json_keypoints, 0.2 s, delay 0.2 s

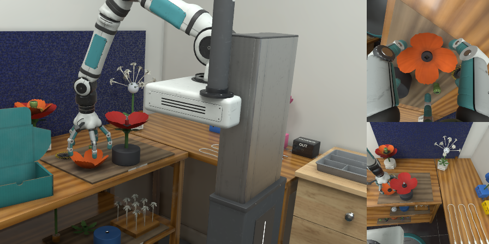R 575 51 92, 5 -11 -99, 89 -45 10, 139, tips 0 -78 147, 74 -24 147, 46 63 146, -46 63 147, -74 -24 146. Camera -601 1117 641, 55 -79 -26, -81 -58 6
{"arm": {"points": [569.1, 64.5, 211.0, 504.3, 86.6, 84.3, 646.2, 15.6, 99.6], "thumb": [0.0, -77.5, 146.6], "index": [74.4, -24.4, 146.5], "middle": [45.9, 62.7, 146.5], "ring": [-45.9, 62.8, 146.7], "little": [-74.2, -24.3, 146.5]}}

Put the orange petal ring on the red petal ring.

{"arm": {"points": [569.5, 55.5, 163.5, 505.1, 78.1, 36.8, 647.2, 8.1, 51.9], "thumb": [0.0, -77.0, 147.4], "index": [73.7, -24.5, 146.4], "middle": [46.1, 62.7, 146.4], "ring": [-45.9, 63.1, 146.4], "little": [-74.2, -24.3, 146.4]}}
